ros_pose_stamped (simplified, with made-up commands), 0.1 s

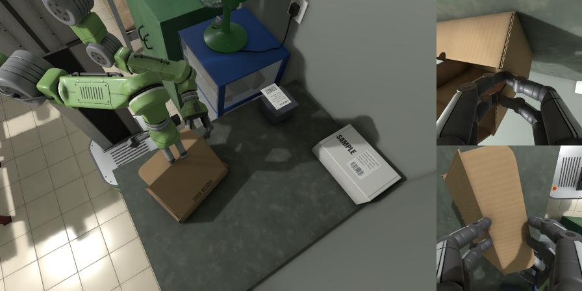R 529 180 193, 5 -1 -100, -100 -1 -5, 53, tips 19 -34 146, 18 35 146, -18 36 147, -18 -36 146. L 525 297 100, 87 -26 -41, 19 96 -20, 0, tips 17 -1 143, 18 -10 147, -18 -18 148, -18 -6 135. Base. Camera 821 137 799, -33 26 -91, 57 82 2
right_pose: {position: {x: 0.5286, y: 0.1799, z: 0.1927}, orientation: {x: -0.712, y: 0.702, z: -0.022, w: 0.014}}
right_gripper: {position: 0.0531}
right_thumb: {thumb_x: 0.0190, thumb_y: -0.0337, thumb_z: 0.1461}
right_index: {index_x: 0.0184, index_y: 0.0354, index_z: 0.1465}
right_middle: {middle_x: -0.0184, middle_y: 0.0356, middle_z: 0.1467}
right_ring: {ring_x: -0.0184, ring_y: -0.0358, ring_z: 0.1464}
left_pose: {position: {x: 0.5245, y: 0.2968, z: 0.0997}, orientation: {x: 0.027, y: 0.840, z: -0.136, w: 0.525}}
left_gripper: {position: 0.0000}
left_thumb: {thumb_x: 0.0171, thumb_y: -0.0007, thumb_z: 0.1426}
left_index: {index_x: 0.0184, index_y: -0.0104, index_z: 0.1467}
left_middle: {middle_x: -0.0184, middle_y: -0.0183, middle_z: 0.1483}
left_ring: {ring_x: -0.0184, ring_y: -0.0058, ring_z: 0.1354}
base: {forward: 0.0000, left: 0.0000, turn_left: 0.000}

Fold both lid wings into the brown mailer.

right_pose: {position: {x: 0.5280, y: 0.1803, z: 0.1861}, orientation: {x: -0.712, y: 0.702, z: -0.014, w: 0.012}}
right_gripper: {position: 0.0561}
right_thumb: {thumb_x: 0.0186, thumb_y: -0.0361, thumb_z: 0.1467}
right_index: {index_x: 0.0184, index_y: 0.0358, index_z: 0.1465}
right_middle: {middle_x: -0.0184, middle_y: 0.0359, middle_z: 0.1467}
right_ring: {ring_x: -0.0184, ring_y: -0.0353, ring_z: 0.1466}
left_pose: {position: {x: 0.5229, y: 0.2969, z: 0.1042}, orientation: {x: 0.027, y: 0.839, z: -0.136, w: 0.525}}
left_thumb: {thumb_x: 0.0171, thumb_y: 0.0029, thumb_z: 0.1416}
left_index: {index_x: 0.0184, index_y: -0.0144, index_z: 0.1477}
left_middle: {middle_x: -0.0184, middle_y: -0.0209, middle_z: 0.1483}
left_ring: {ring_x: -0.0184, ring_y: -0.0054, ring_z: 0.1350}
